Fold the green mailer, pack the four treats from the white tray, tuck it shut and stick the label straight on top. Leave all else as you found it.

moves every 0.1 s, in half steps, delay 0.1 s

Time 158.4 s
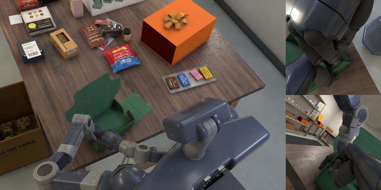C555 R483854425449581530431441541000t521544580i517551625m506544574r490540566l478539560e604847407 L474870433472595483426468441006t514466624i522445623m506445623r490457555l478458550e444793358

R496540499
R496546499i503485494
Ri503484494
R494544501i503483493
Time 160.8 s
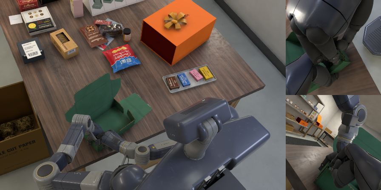C555 R484855425447579531432439541000t521544580i517551625m506544574r490540566l478539560e598841435 L474870433472595484426469441004t515465624i523446623m504446622r490457556l478458551e444794357

Re460466563
Ri507473485e456464558
R496544497i507472485e455462554
R496530497e466472535
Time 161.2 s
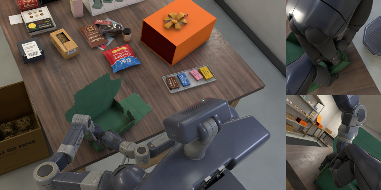C555 R483855425447579531432439541000t521544580i517549625m506544574r490540566l478539560e590833448 L474870433472595484426468441005t515465624i522446623m507445623r490457556l478458551e444794357

R498512498e481486515
R501492496e491494507
R509474493e497494506
R537460508e523486520
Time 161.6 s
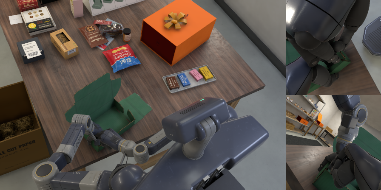C555 R483853425450582529430442542000t521543581i520534618m506544574r490540566l478539560e587831451 L474870433473595484426469441005t515465624i522446623m507445622r490457556l478458551e444793357

R563450534i500500501e555474539
R573454554501484496500i497513506e588440569
R573464566499466492500i498512505e615394591
R567480573498456488500i499508503e628356589
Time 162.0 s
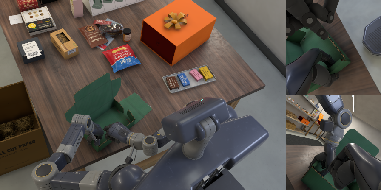C555 R495843433449582526426443535000t521543581i518541622m506544574r490540566l478539560e605818465 L474870433472595484426469441005t515465624i522446623m507445622r490457556l478458551e444793357

R561492574498450488500i499505502e619334567
R555494575498446488500e599328542
R553496577496444485500
R552496581496446485500
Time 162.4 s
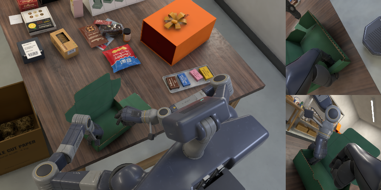C555 R506841447450586509414450510000t521544580i517548624m506544574r490540566l478539560e623791474 L474870433472595484426469441005t515465624i522446623m507445622r490457556l478458551e444793357

R551498587498446488500
R550500593500448490500
R548506597499456494500
R544512596501460496500
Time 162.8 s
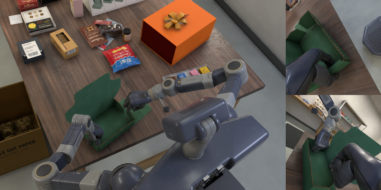C555 R519841467460591488413459472000t521544580i517548624m506544574r490540566l478539560e628770474 L474870433472595484426469441005t515465624i522446623m507445622r490457556l478458551e444793357

R542516594501462496500
R540516593503464494500
R538516591503464494500
R534514580501468496500
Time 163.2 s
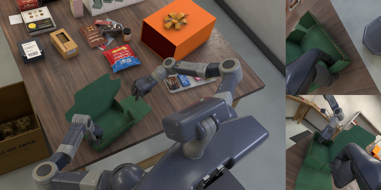C555 R529844488468592479423462449000t521544580i517548624m506544574r490540566l478539560e618774478 L474870433472595484426469441005t515465624i522446623m507445622r490457556l478458551e444793357

R519508546500480498500
hold
R500500498
hold
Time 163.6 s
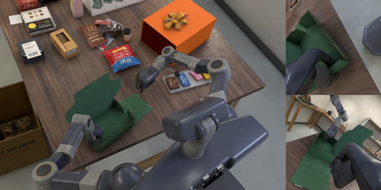C555 R533846496471593475430462440000t521544580i517548624m506544574r490540566l478539560e612776479 L474870433473595484426469441005t515465624i522446623m507445622r490457556l478458551e444793357

Ri500501500
Rt500500510i499510503
Rt498490531i498530504
Rt496465542i498546501l501500500
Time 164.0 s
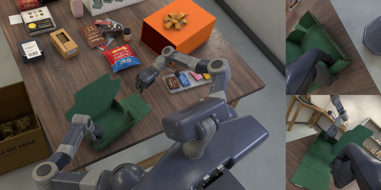C555 R533846496472593476430463440000t521544586i516554626m506544574r490540566l478539560e612776479 L474870433473595484426469441005t515465624i522446623m507445622r490457556l478458551e444793357

Rt494447531i499545496
Rt497459513
Rt498476500
Rt500490498
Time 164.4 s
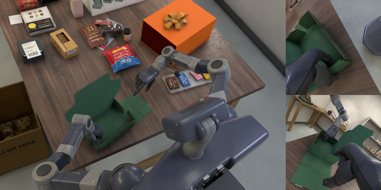C555 R533846496472593476430463440063t516495625i515602625m506544574r490540566l478539560e612776479 L474870433473595484426469441005t515465624i522446623m507445622r490457556l478458551e444793357

hold
hold
hold
R507496495500524498500t500508501i500492501
R514492490500546498500t500516501i500488501
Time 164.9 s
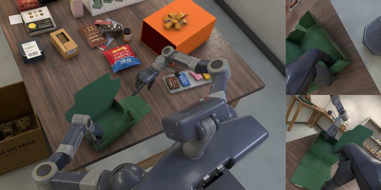C555 R532846496471593476428463441071t515488623i515603624m506544574r490540566l478539560e616775478 L474870433473595484426469441005t515465624i522446623m507445622r490457556l478458551e444793357

R518488489502554498500t500515499i500489500
R516488488502554498500t499512494
R516490490500556498500t500511487i500492489
R514490490500556500500t501510485i501488482
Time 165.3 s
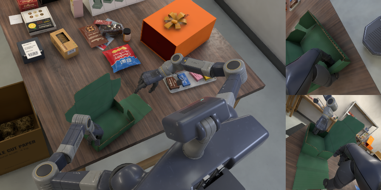C555 R536844494466594490410465474045t515507621i515589625m506544574r490540566l478539560e634769472 L474870433472595484426469441005t515465624i522446623m507445622r490457556l478458551e444793357

R512490490502554500500t500504491
R512492490502550498500t500503494i500498492
R509494493500532498500t500503498i500500501l501500499
Rt500508497i500495501m501500498r500500498l501500498
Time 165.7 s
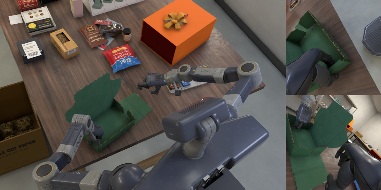C555 R538842493466594503407466509031t516515608i516578608m506544574r490540566l478539560e642764466 L474870433473595484426469441005t515465624i522446623m507445622r490457556l478458551e444793357

Rt500501501i501498499m501500500r500500499l500500499
Rt500498500i500501498r500500501
Rr500500501l500500501
R500498498502500500500
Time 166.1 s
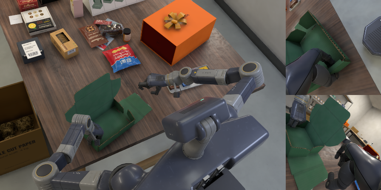C555 R538842493466594504407466511029t516517607i516577608m507544574r490540566l478539559e642764466 L474870433473595484426469441005t515465624i522446623m507445622r490457556l478458551e444793357

R498498500502502502500 Li498518491
R495496503503502505500
R495494507507504507500e507516497
R494490511510508512500e511522494
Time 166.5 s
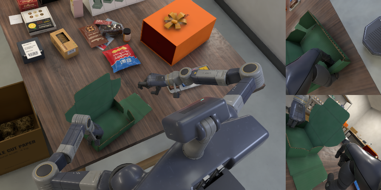C555 R538842494464593506408463511030t516516607i516578608m507544574r490540566l479539560e643766465 L474870433473595484426469441005t515465624i520446623m507445622r490457556l478458551e444793357

R494486515514510514500e518532489
R495486519516512515500e520542487
R499486522516516513500
R502486527519518511500
